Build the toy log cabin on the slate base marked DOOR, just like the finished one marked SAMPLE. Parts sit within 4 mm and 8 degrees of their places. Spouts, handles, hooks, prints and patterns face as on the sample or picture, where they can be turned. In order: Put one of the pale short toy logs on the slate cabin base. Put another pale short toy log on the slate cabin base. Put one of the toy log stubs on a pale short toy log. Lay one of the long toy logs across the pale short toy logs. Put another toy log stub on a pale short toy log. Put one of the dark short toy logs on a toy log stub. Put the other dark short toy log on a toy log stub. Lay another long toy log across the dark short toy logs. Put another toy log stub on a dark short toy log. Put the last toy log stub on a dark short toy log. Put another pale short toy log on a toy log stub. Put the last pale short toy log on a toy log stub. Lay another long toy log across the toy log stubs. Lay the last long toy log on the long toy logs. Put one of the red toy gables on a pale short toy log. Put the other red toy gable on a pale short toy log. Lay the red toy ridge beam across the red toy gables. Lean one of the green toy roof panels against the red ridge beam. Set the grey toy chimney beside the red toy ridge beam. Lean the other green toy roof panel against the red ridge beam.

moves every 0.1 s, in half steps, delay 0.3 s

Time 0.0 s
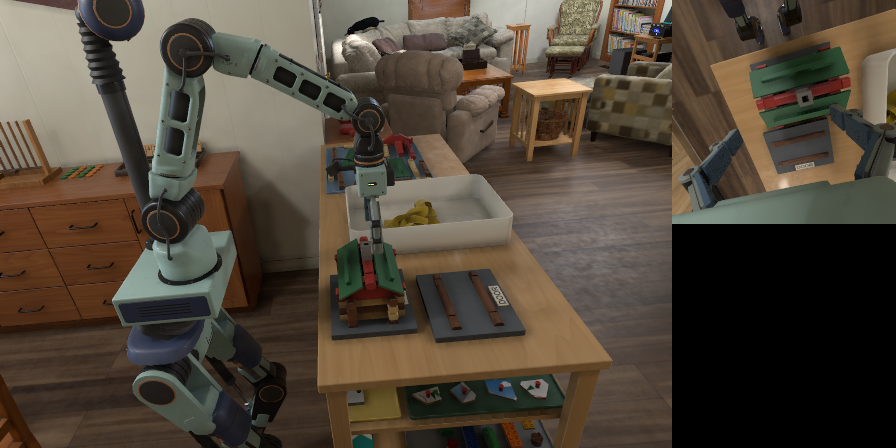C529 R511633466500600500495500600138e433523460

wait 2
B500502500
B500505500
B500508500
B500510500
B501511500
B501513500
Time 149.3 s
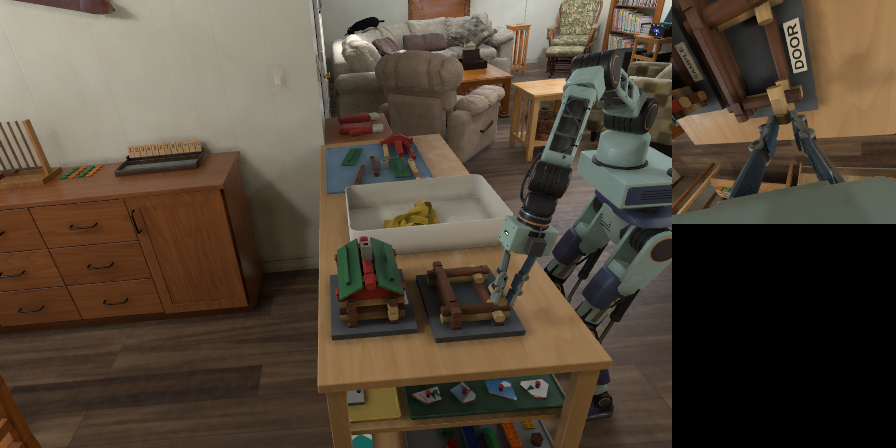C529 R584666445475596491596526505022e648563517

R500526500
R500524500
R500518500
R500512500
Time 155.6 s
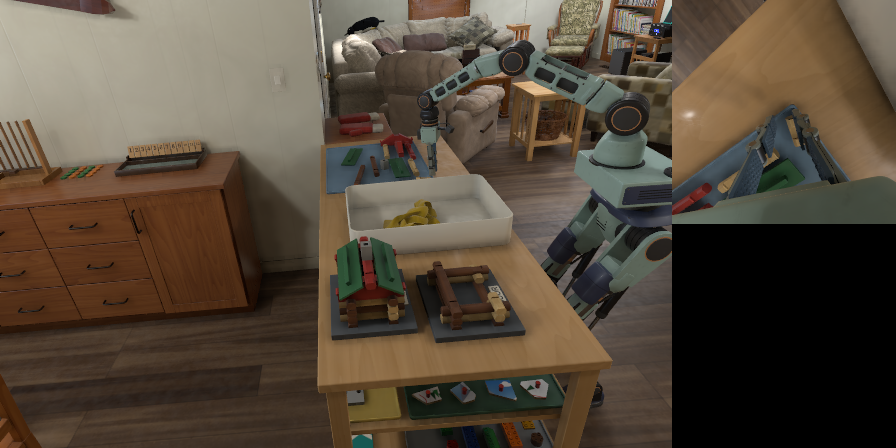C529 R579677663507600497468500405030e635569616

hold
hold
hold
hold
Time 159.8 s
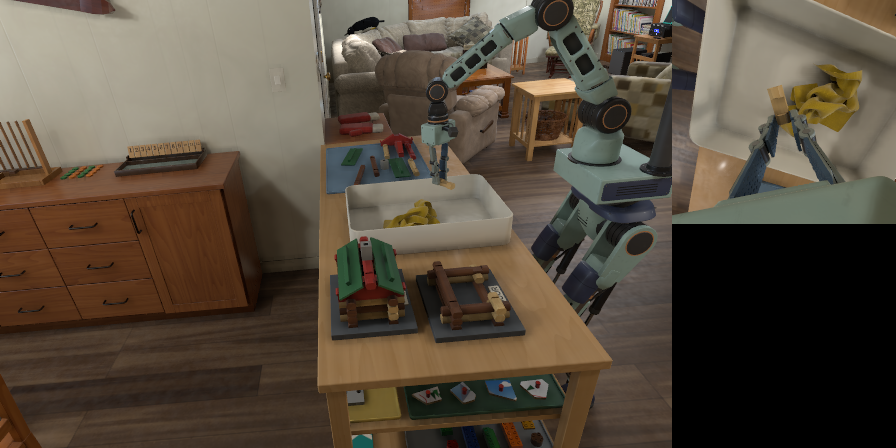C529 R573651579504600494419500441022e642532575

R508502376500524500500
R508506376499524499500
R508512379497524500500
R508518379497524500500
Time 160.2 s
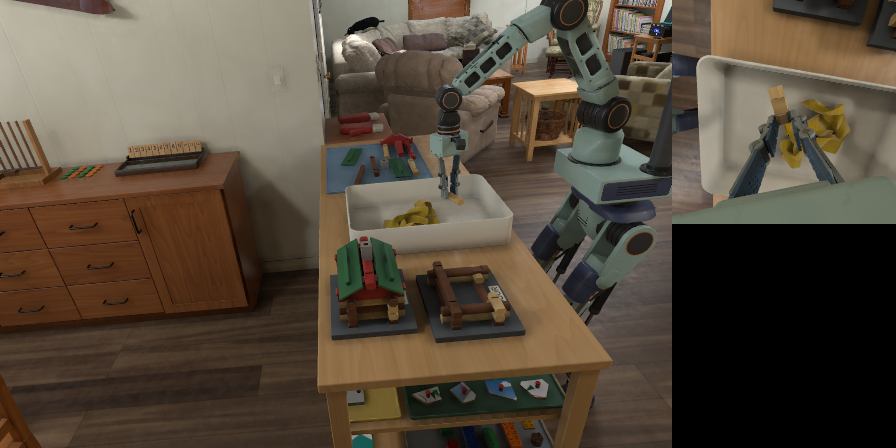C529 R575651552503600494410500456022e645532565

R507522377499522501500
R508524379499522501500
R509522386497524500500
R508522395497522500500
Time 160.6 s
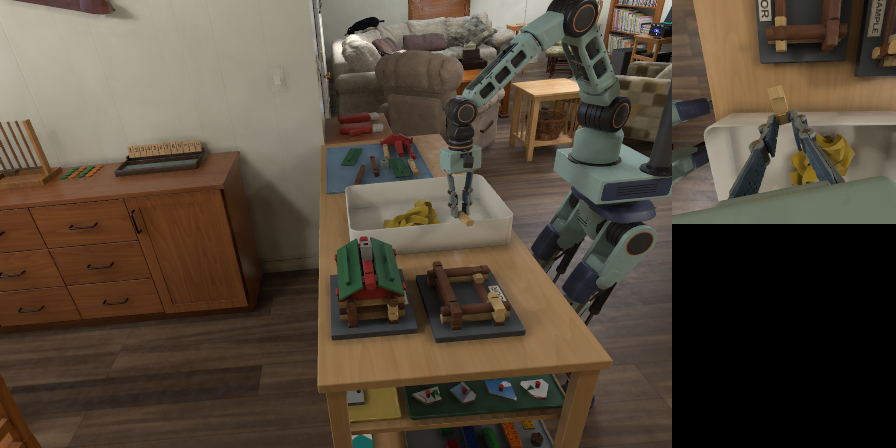C529 R578654525503600493404501473022e645535553

R506528419497518500500
R504534444499512501500
R502530470499508501500
R500522489
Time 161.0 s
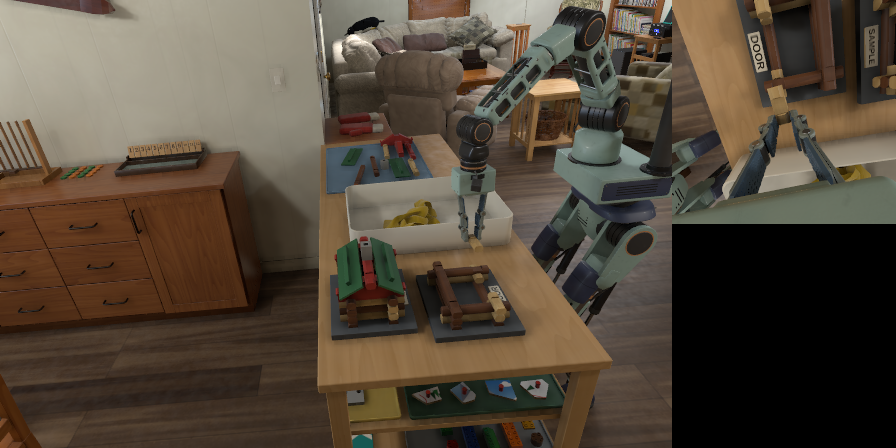C529 R580660501502600492401501489022e645541540

R500510497
hold
hold
hold
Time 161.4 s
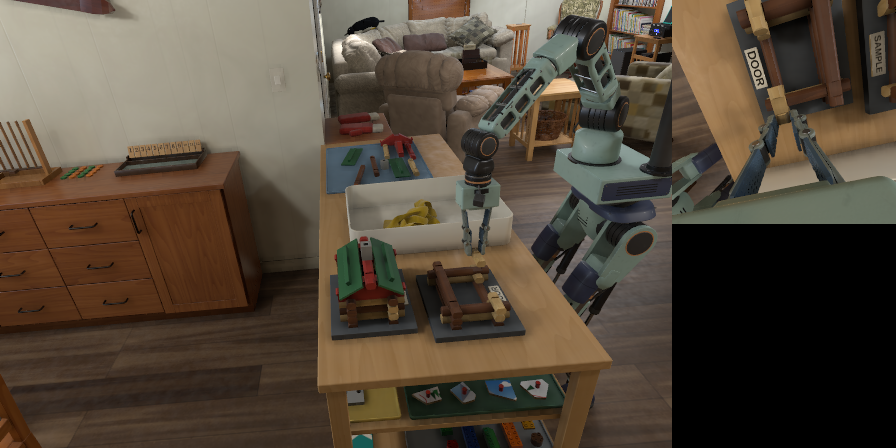C529 R580665495501600492400500495022e644545535

R500508503503500500500
R500518503
R500522500501500501500
R500520500
R500520500
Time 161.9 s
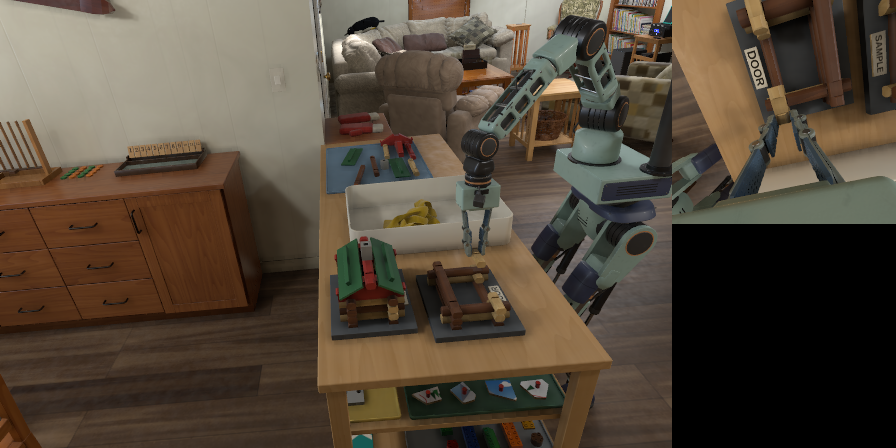C529 R580666496501600492400500495022e643546534

R500520500
R500516500
R500510500
hold
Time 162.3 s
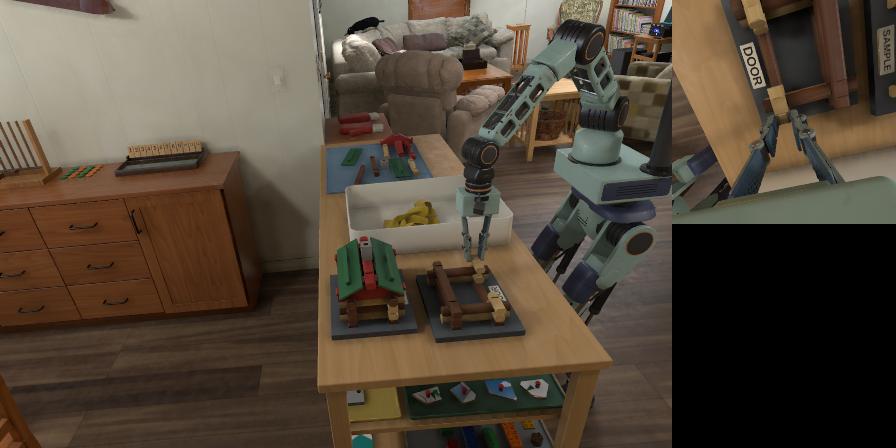C529 R580671496500600493400500495022e642548533

hold
hold
R500502500501500499510
hold
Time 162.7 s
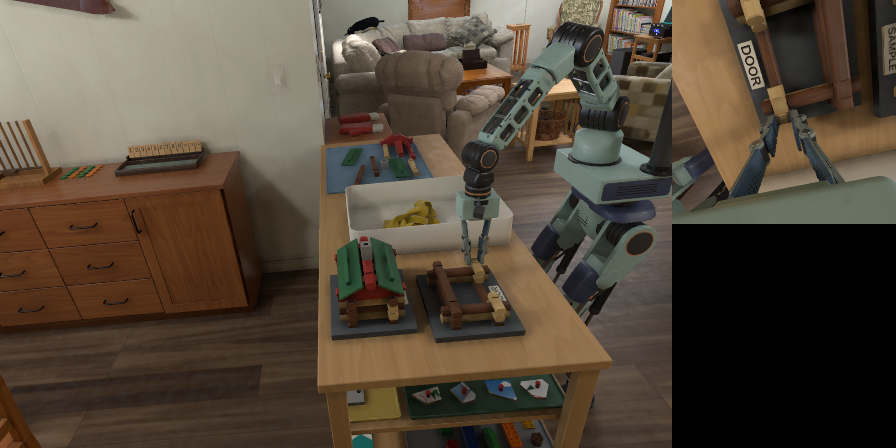C529 R580673496500600492400499495022e641549533

hold
R500500500
R500488503
R500468508
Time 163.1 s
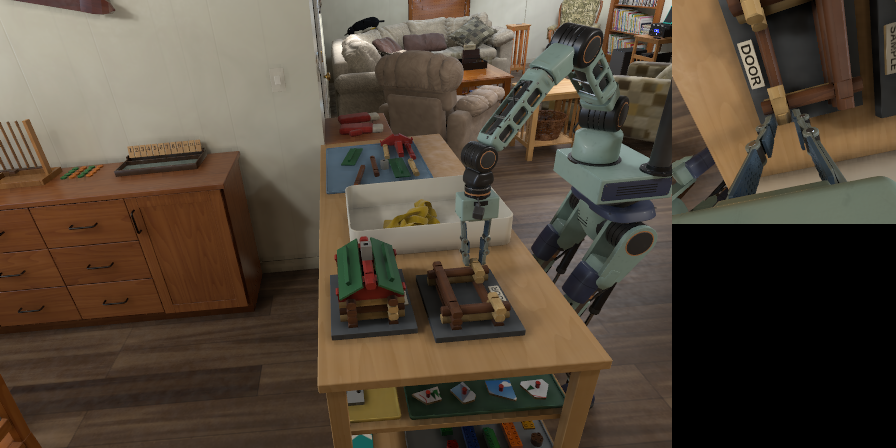C529 R580673496501600493400500495033e641549532

R499454528500500503500
R499456559
R497462589501500501497
R493472612501502501500
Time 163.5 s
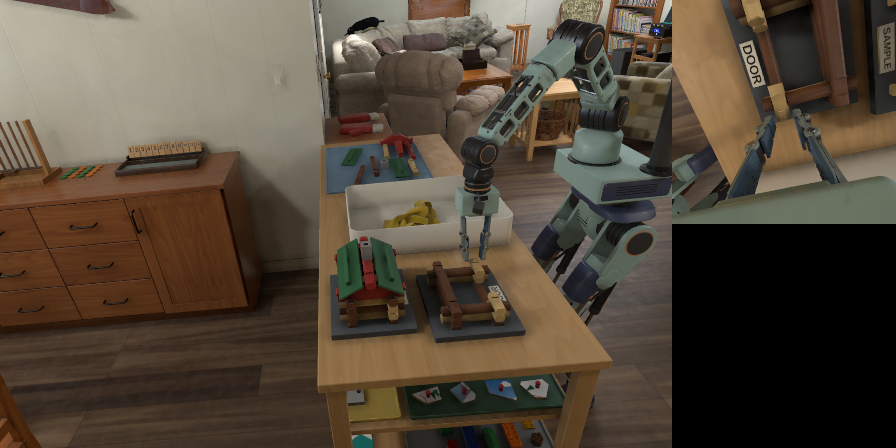C529 R580669497500600493400500495033e642547533

R495480619501502504500
R496484620
R496486620503500503500
R495492622
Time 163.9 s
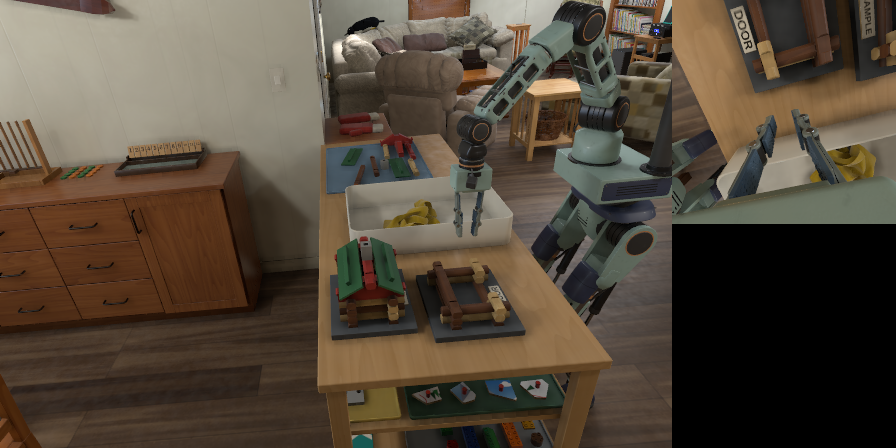C529 R579661518498600493400497495030e646538543

R495498622503500503500
R493500623
R495498622501500504500
R496500623
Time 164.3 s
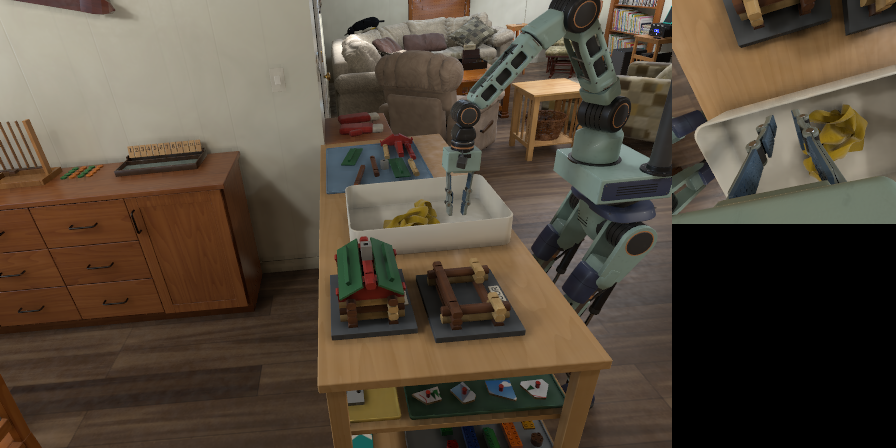C529 R578659544495600494400495495030e647532556

R496500623503500503500
R495500622503500503500
R495498622503500503500
R496498623501502504500
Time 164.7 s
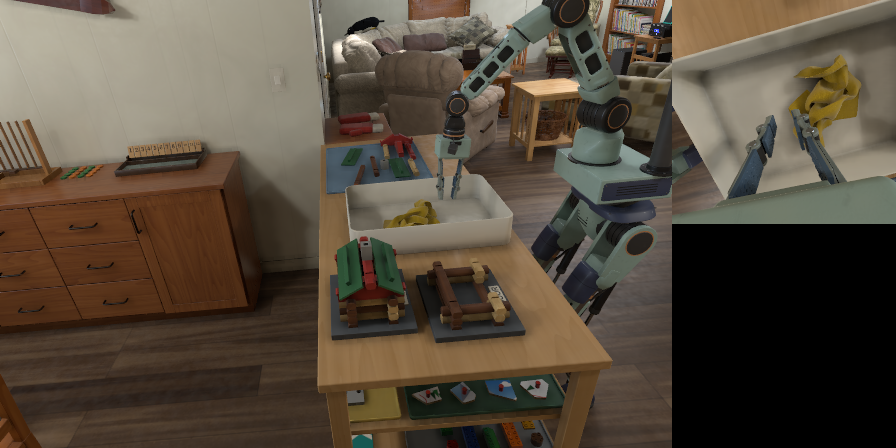C529 R576659571492600494400492495030e646530567

R495500622501502504500
R495500622503500503500
R495504622503500503500
R496510623501500504500
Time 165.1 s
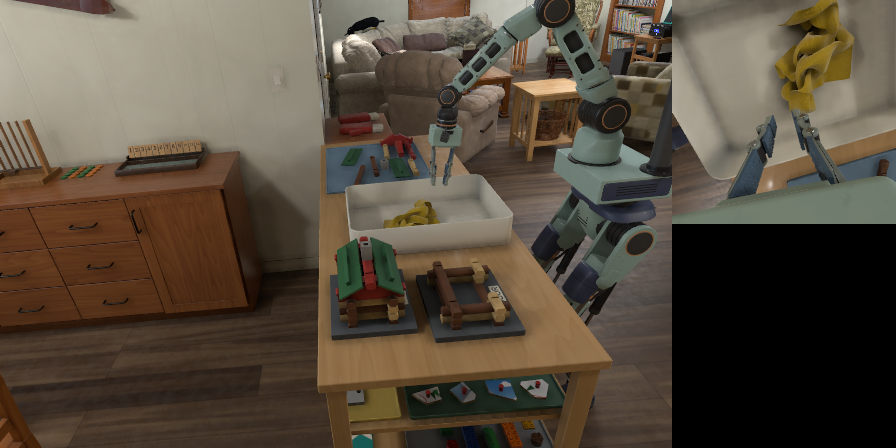C529 R575659598490599495401489496030e644531578

R496516620501500504500
R495520619503500503500
R495522619503500503500
R496524620503502506500
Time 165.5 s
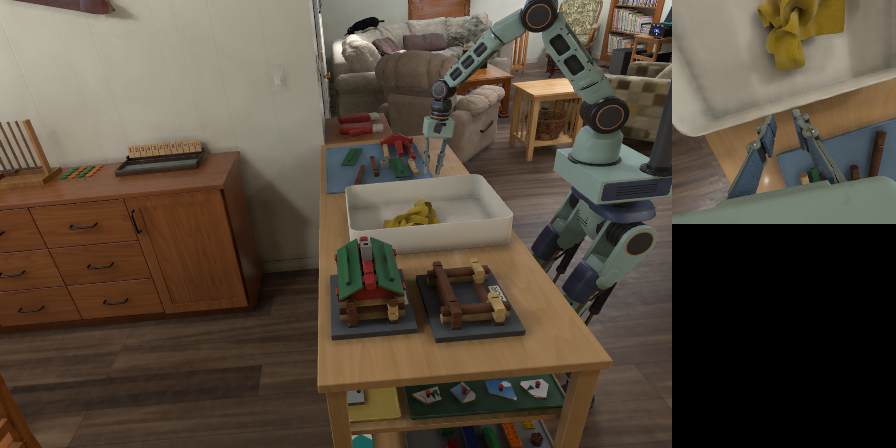C529 R573660624487599495401487496030e640534590

R498524619
R498522619501500504500
R493524620503500506500
R495526622
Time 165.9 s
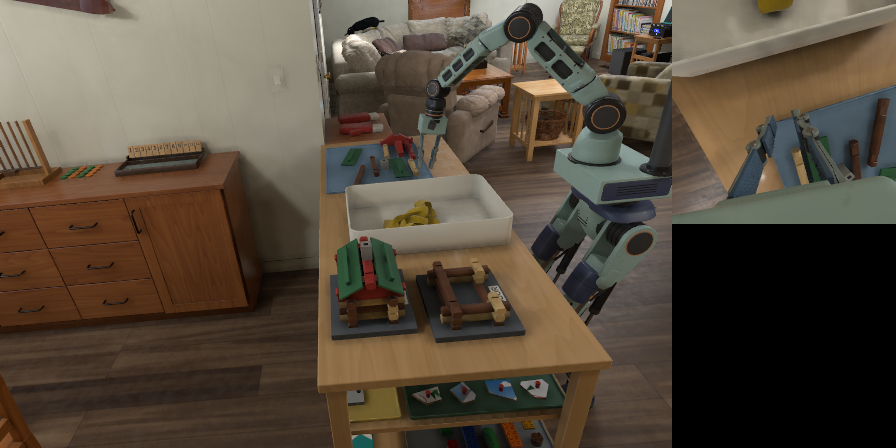C529 R572665651485599496401485496030e635542604

R496526614503500503500
R496528606504500504500
R495528590503502506500
R496526573
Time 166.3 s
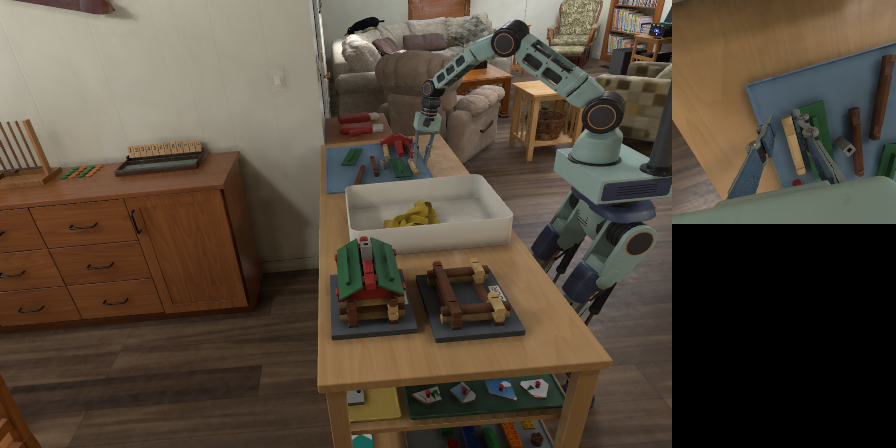C529 R570670677482598497402482496030e632554620

R495524552
R495518527
R495510513503500503500
R498504504
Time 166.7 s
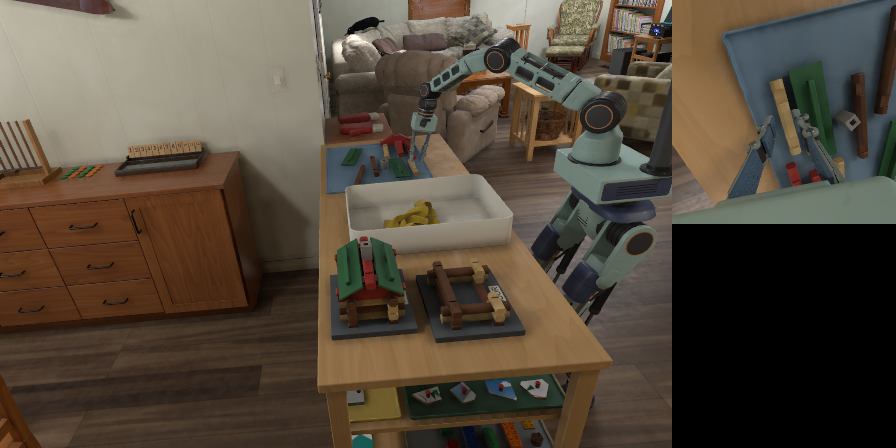C529 R569676695480598497402480496030e631569633

hold
R500498500500500500500
hold
hold
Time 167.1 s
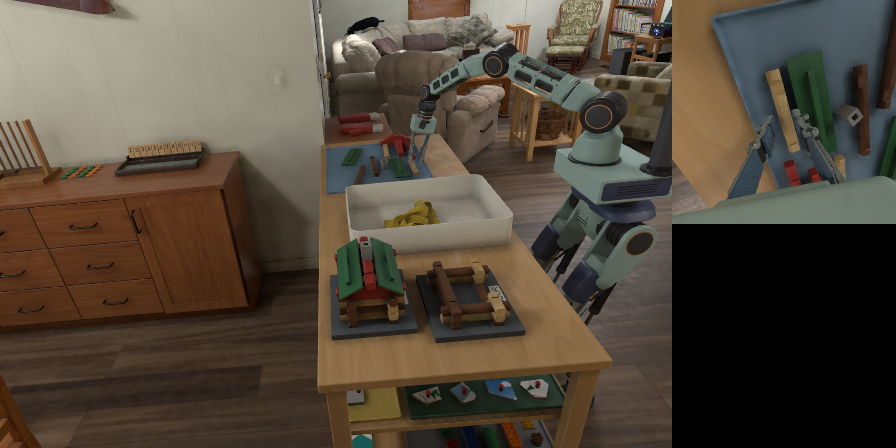C529 R569678698479598498402479496030e631573636

R497514500
R492528500
R492530500
R494524500
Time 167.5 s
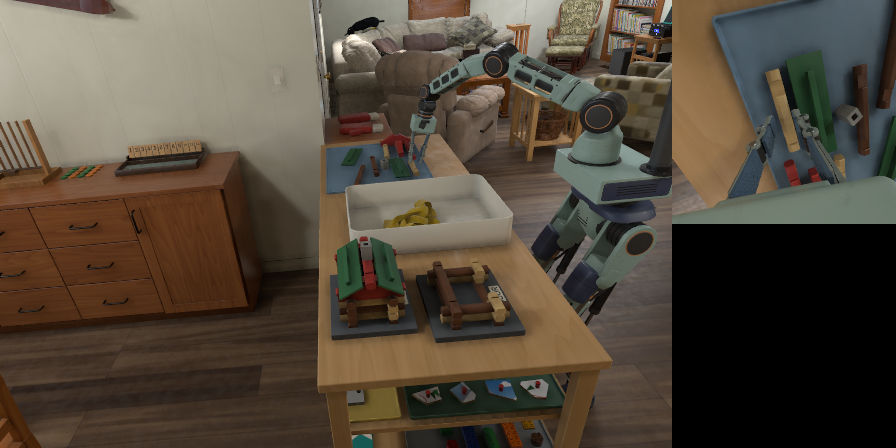C529 R569678698479598498402479496030e631573636

R497514500
R499506499
R499502499
hold
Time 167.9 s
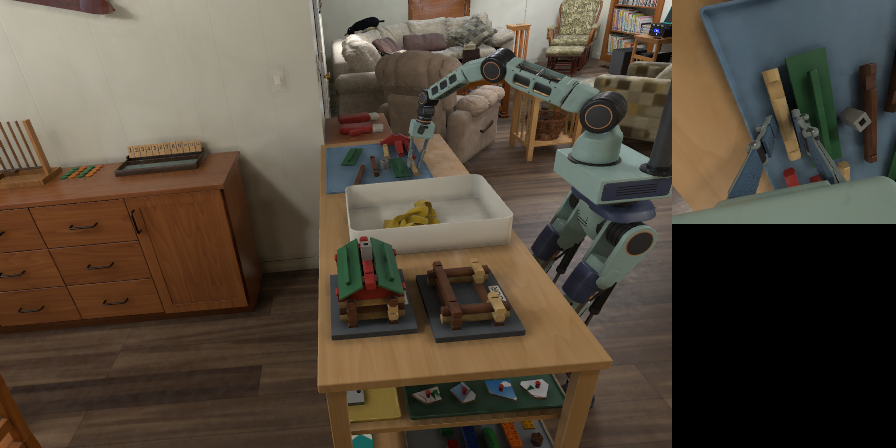C529 R567684698479598498402479496030e630577637

R500500500500500500470
hold
R500500500
hold
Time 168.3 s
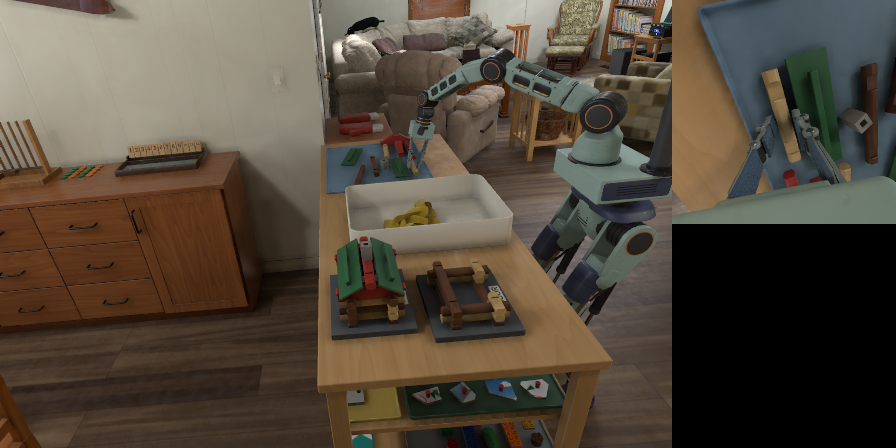C529 R567685698479598498402479496030e630578637

hold
hold
R504482493500498500500
R507460482501496499500
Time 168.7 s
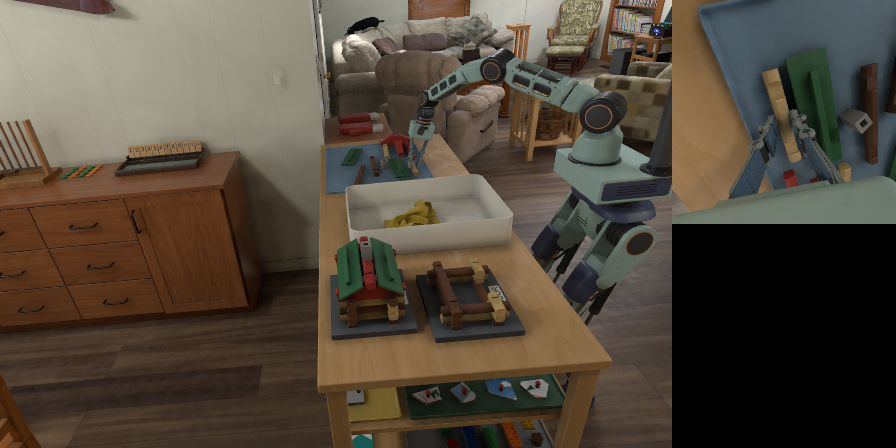C529 R567685698479598498402479496022e630578637

R507448452501490499500
R503452422500484497500
R501456400500480497500
R499456390502478496500
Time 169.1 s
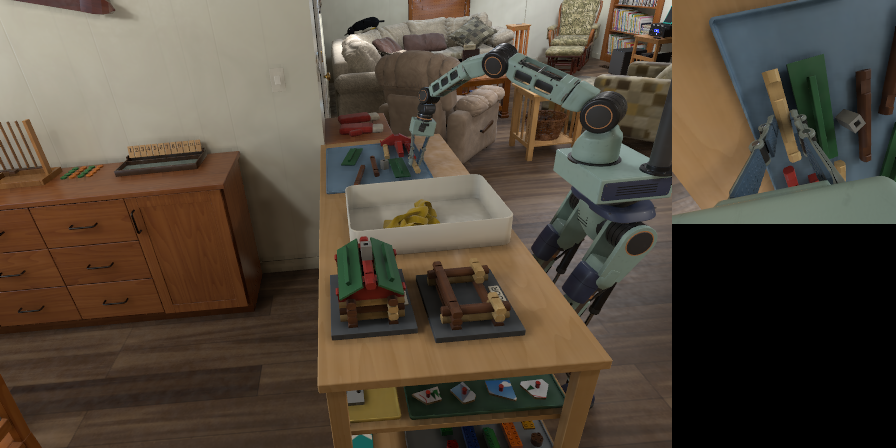C529 R568679695479598499402479494022e630573635

R500458384502478496500
R498460383499478496500
R498460383499478496500
R500458384500478497500
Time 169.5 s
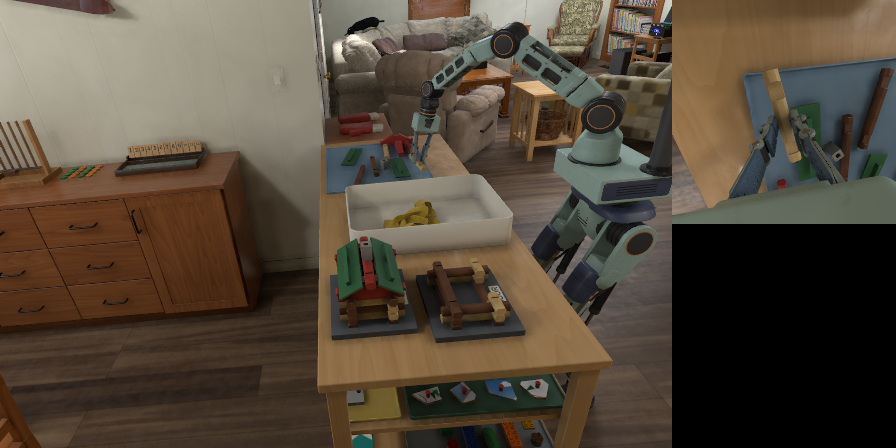C529 R568669673481598497404481478022e632556623

R498462383500476497500
R498468383497478497500
R498480380499478496500
R498490377500478497500
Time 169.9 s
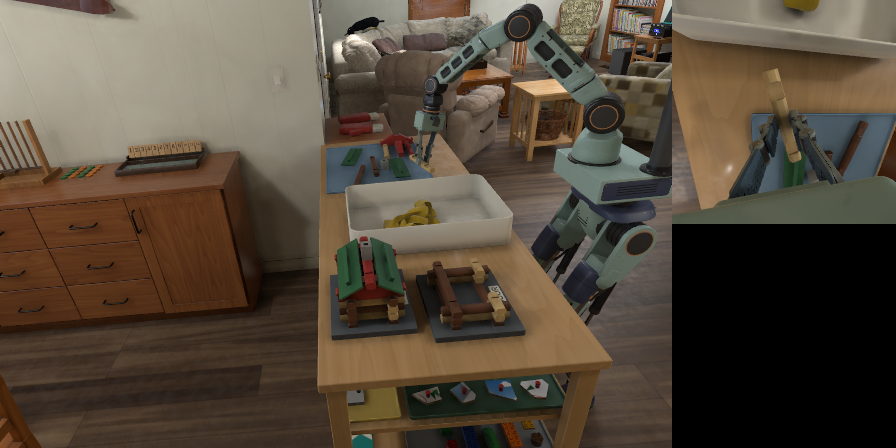C529 R569661647483598495409483462022e636542608

R497498375499478499500
R498500374499478499500
R498502377499478499500
R498500377499478499500
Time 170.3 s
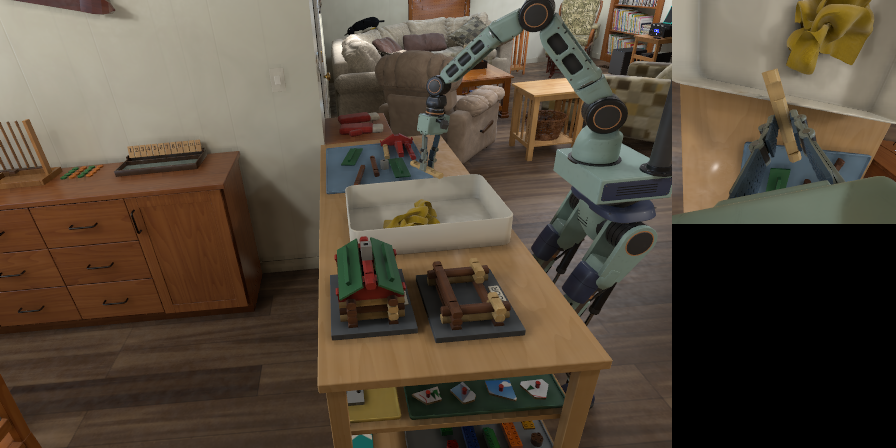C529 R569657620486599493416484448022e641535596

R498500377499478499500
R498500377499478499500
R498500374499476499500
R498500377499478499500
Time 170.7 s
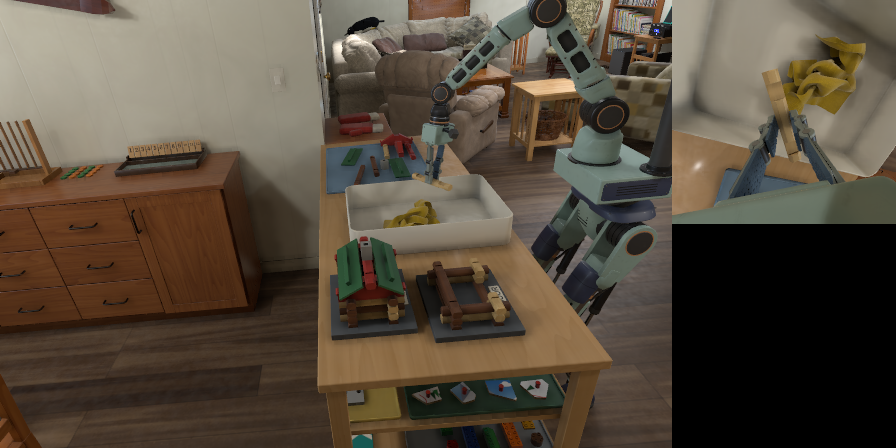C529 R569657593489599490426485434022e643532586

R498500377497478500500
R498502377497478500500
R500502376497478500500
R498500377499478501500
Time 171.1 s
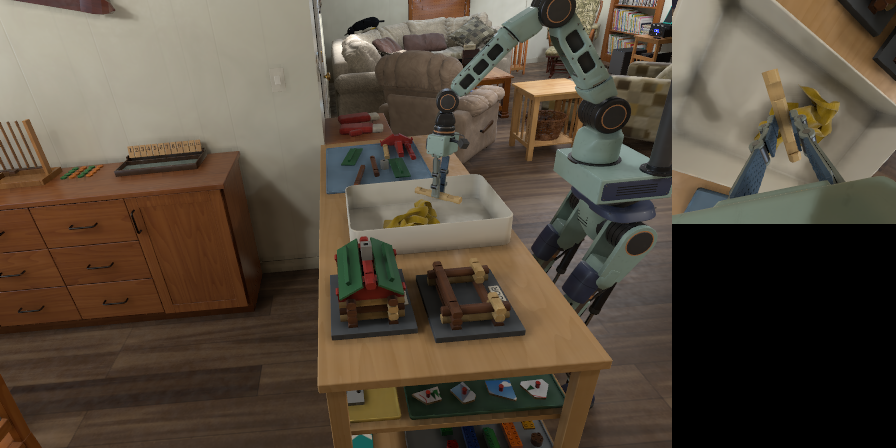C529 R569657566492599488438486423022e643531577

R498500377499478501500
R498502374497478500500
R500502376497478500500
R498504377497478500500
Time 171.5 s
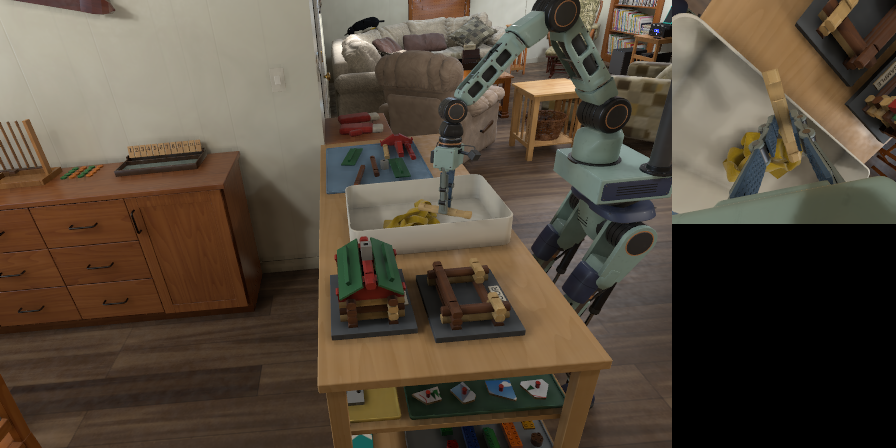C529 R570657539494599486452485414022e641534567

R498504377496478501500
R498504377497478503500
R498504377497478503500
R501504377496478501500
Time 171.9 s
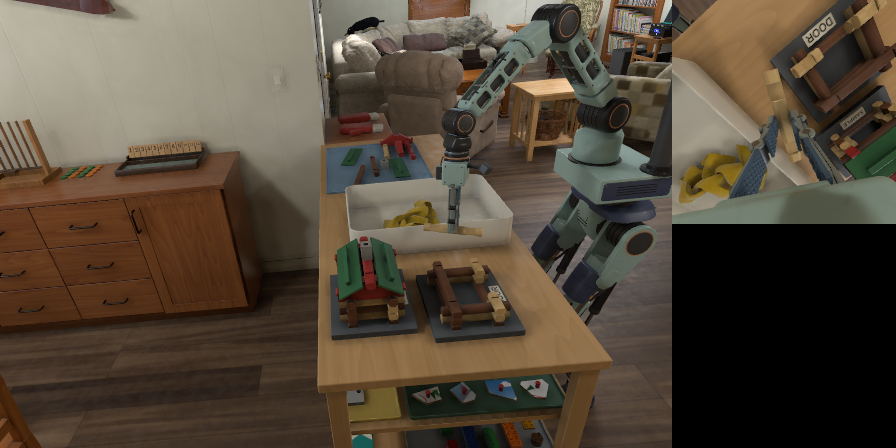C529 R570658512497599484467484407022e638539557

R500506376496478501500
R498510380497478503500
R500512384497480503500
R499512392496480501500
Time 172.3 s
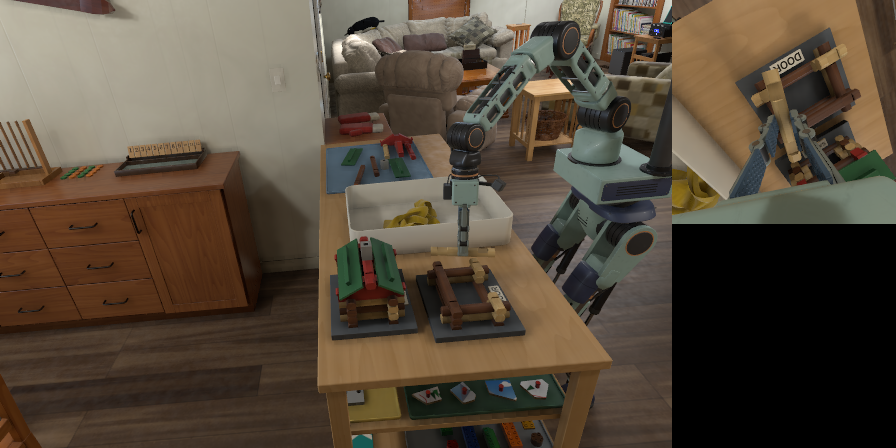C529 R570659485499598482484482403022e634548545

R499514412496482501500
R497516433496486501500
R499514456496492501500
R500512477497496503500
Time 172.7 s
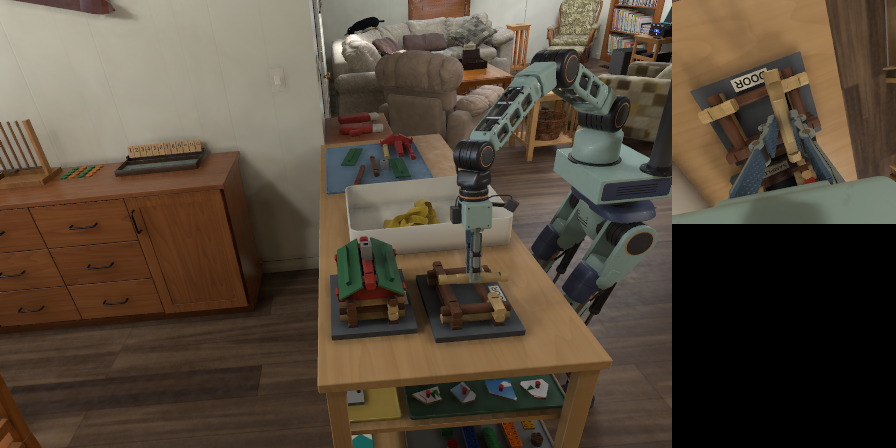C529 R571662460501598481499481402022e630562532

R500506492499498501500
hold
hold
R500500500
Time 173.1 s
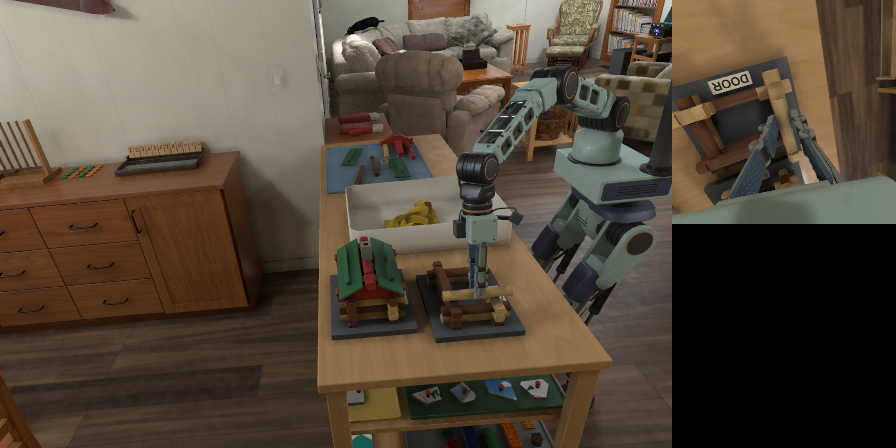C529 R571665452501598479505479402022e629571526

hold
R499508499
R497518500497500500500
R499522501
R501520501
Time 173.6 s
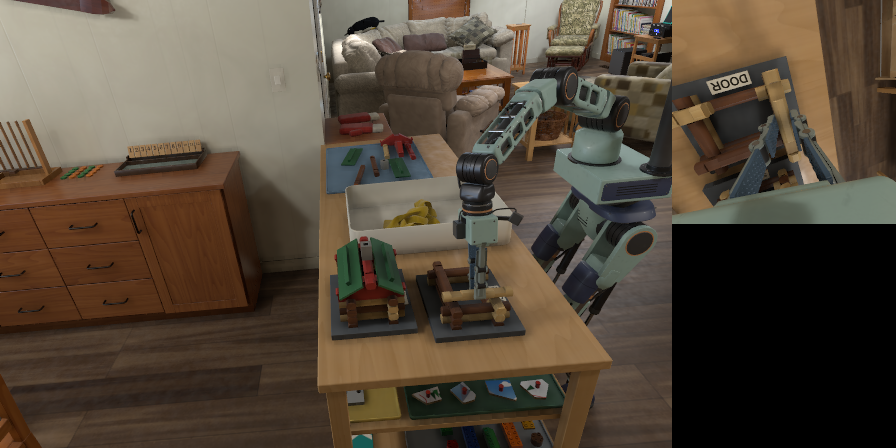C529 R571665452502598479505479402022e629571526

R501516499
R500512500
hold
R500502500
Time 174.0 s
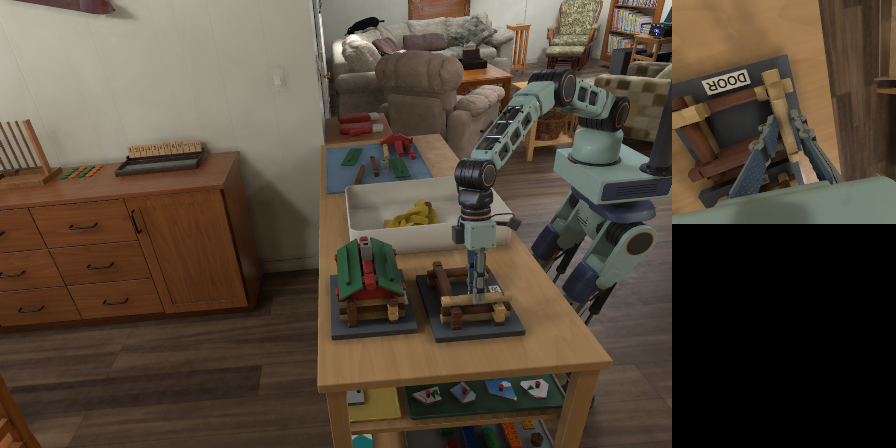C529 R570669452502597478505478403022e628572526

hold
hold
R500502500500500500510
hold
hold
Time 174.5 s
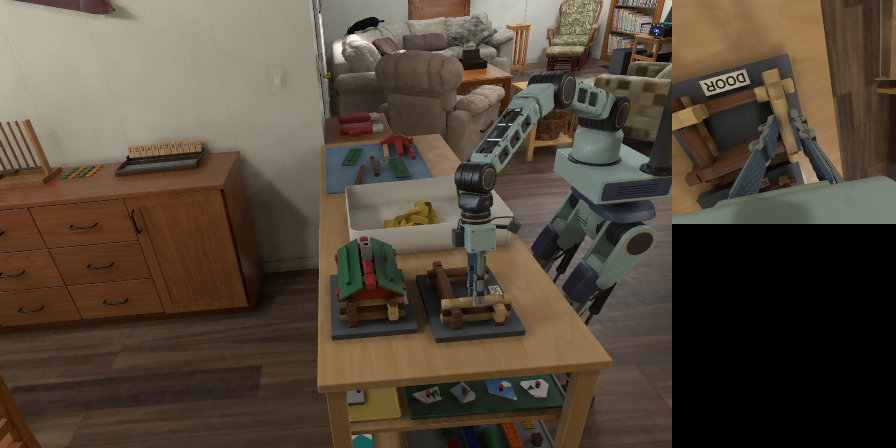C529 R570670452502597478505478403022e628573526

hold
R498488504
R500468511
R496456534501506499500
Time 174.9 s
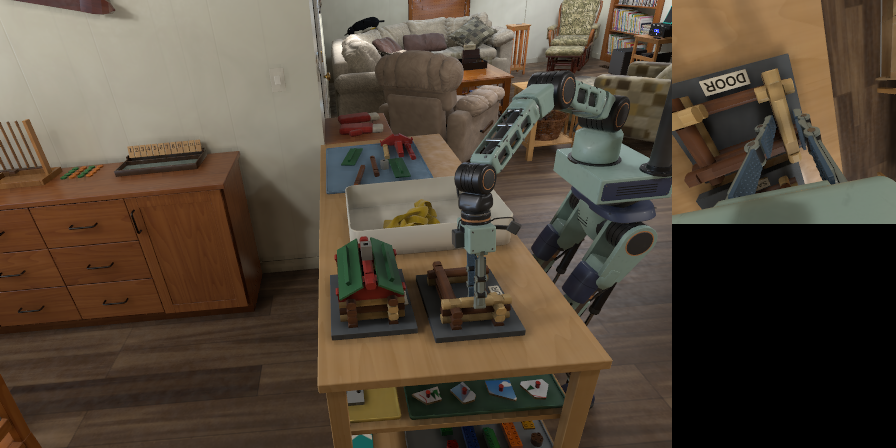C529 R570671452502598478505478403033e628573526

R493456565506514497500
R490466593507520496500
R489474610509522495500
R486484621511524495500
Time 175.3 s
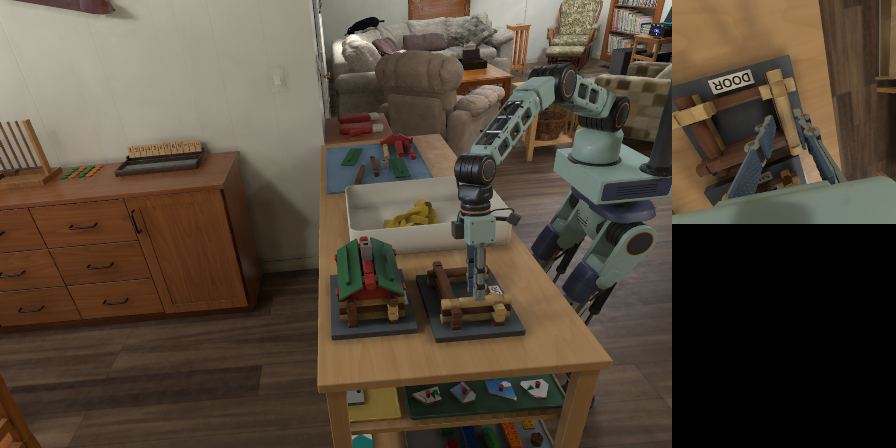C529 R570665455502598478503478402033e628568529

R486490624511524495500
R488494623510524496500
R488498623510524496500
R488500623511524497500
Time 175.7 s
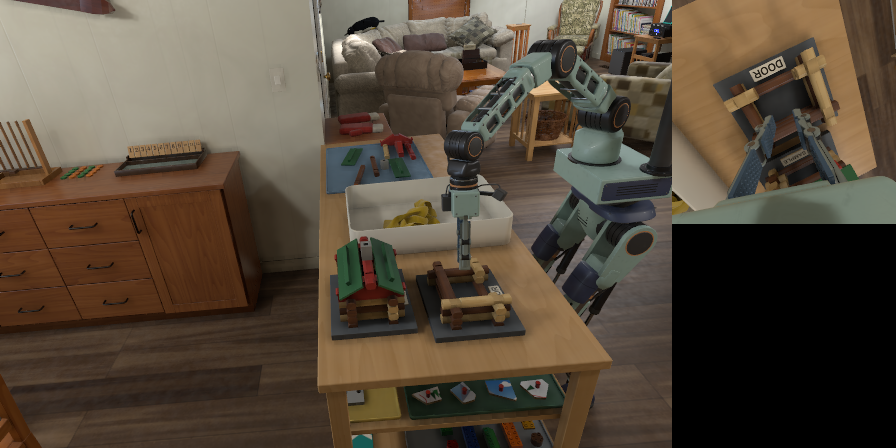C529 R567659478501599484487484402033e630556539

R488500623511524497500
R486500624511524497500
R486500621511524497500
R488500623511524497500
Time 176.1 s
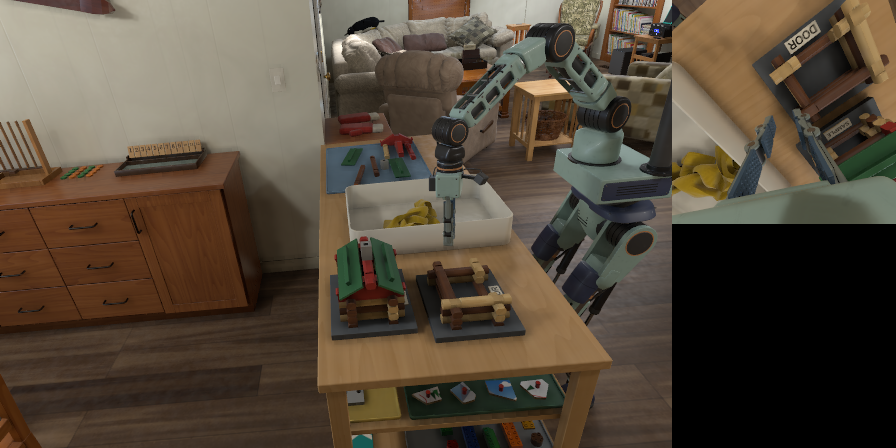C529 R564658505501600491469491405033e632548548

R488500623511524500500
R488500623511524500500
R488500623511524500500
R486500624511526500500
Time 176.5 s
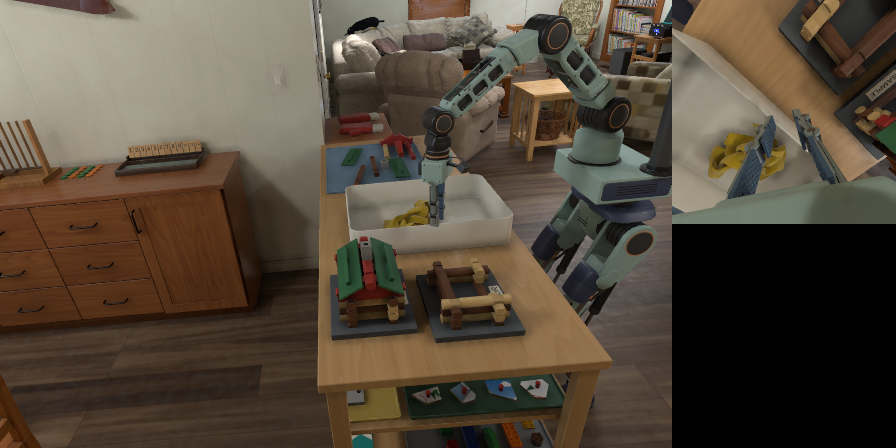C529 R561658532502600498451499413033e632544556

R486500624510526502500
R486500621510524502500
R488500623511524503500
R488500623511524503500
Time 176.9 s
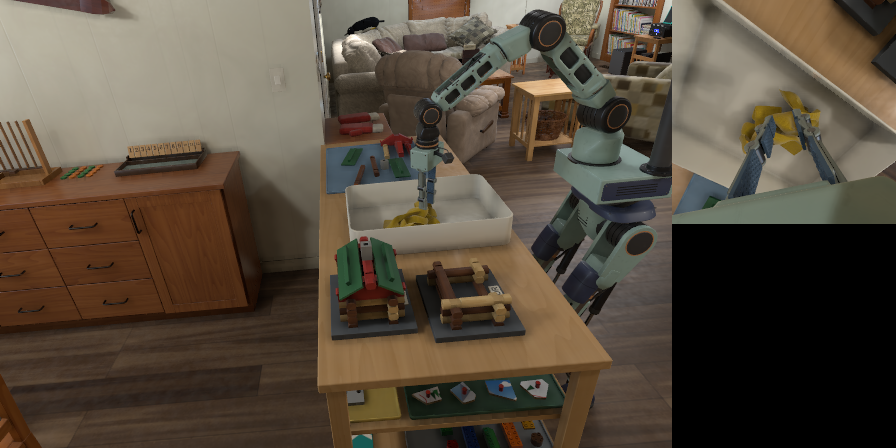C529 R557658559501600506436505424033e631543563

R488500623511524503500
R488500623511524503500
R486500621510524504500
R489502621511524506500
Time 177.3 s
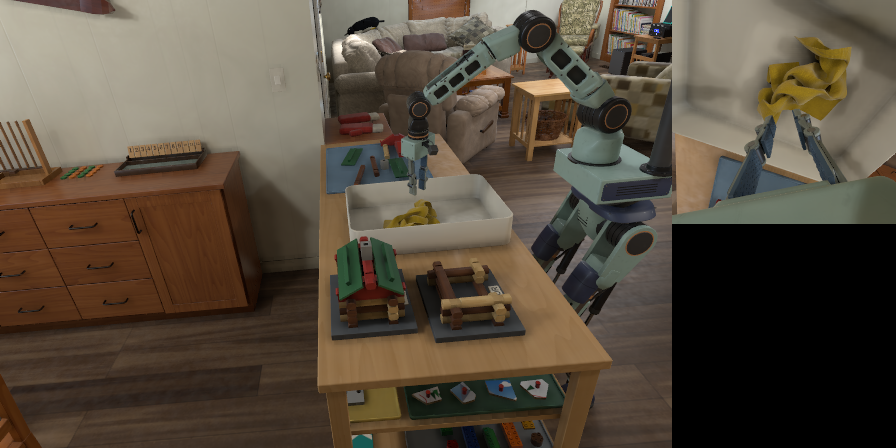C529 R554658586501599512423509437033e628544569

R488504623511524506500
R488512620511522506500
R488520620511522506500
R488524620510524507500
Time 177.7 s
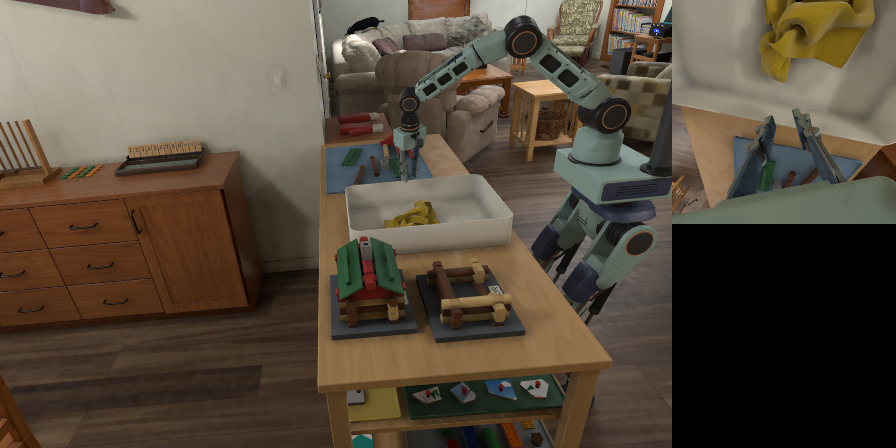C529 R551658613501598519412510454033e624548577

R488526620510524507500
R488526620511522509500
R486526619511522509500
R488526614511522509500
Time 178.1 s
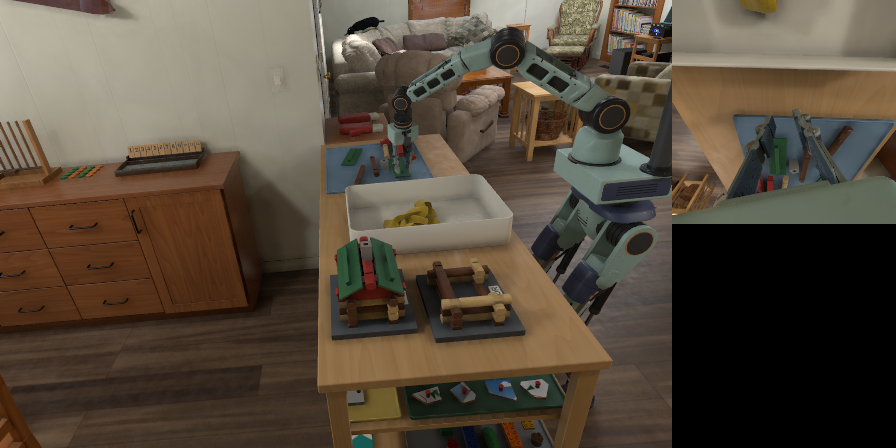C529 R548662639502597526405509471033e618557586

R489526610511522509500
R488522595508518509500
R491518578507514507500
R493512556506510506500
